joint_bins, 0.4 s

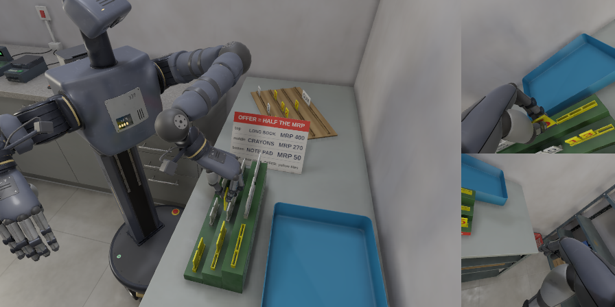R joints 115 94 -80 137 85 -93 52, 369 -360 1155, 0 0 -100, 98 -18 0, 96, tips 15 -12 123, 21 106 124, 4 106 125, -13 107 122, -28 104 102. L joints 112 4 -101 85 75 -98 110, 568 -20 1112, 4 3 -100, -84 -54 -5, 0, tips 15 -39 124, 23 -52 126, 7 -54 125, -10 -42 56, -22 -41 51. Torso joints 712. Base. Camera 884 -344 1641, -51 55 -66, 74 67 -1

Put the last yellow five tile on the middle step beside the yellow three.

128 128 128 128 128 128 129 255 128 128 128 128 128 128 128 128 128 128 128 128 128 128 128 86 89 144 75 86 128 110 0 128 128 128 129 128 128 128 129 127 128 128 128 128 128 128 128 128 128 128
